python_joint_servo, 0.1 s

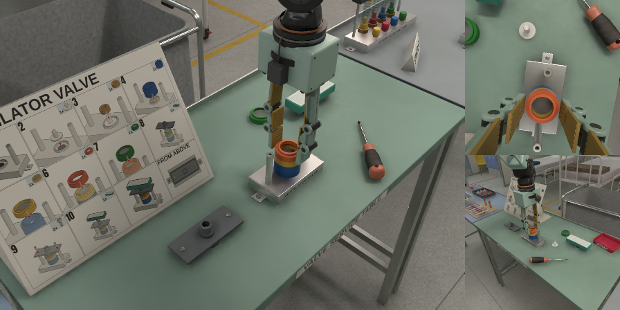R joints -28 51 79 0 50 119, 838 436 96, 0 0 -100, -100 1 0, 60. Torso joints 156. Camera 379 1066 736, 53 -54 -66, -71 -70 0
arm.servo_j([-0.495, 0.884, 1.385, -0.001, 0.878, 2.078])
arm.gripper.move(0.060)
torso.move(0.156)

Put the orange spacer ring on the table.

arm.servo_j([-0.495, 0.882, 1.387, -0.001, 0.876, 2.077])
arm.gripper.move(0.057)
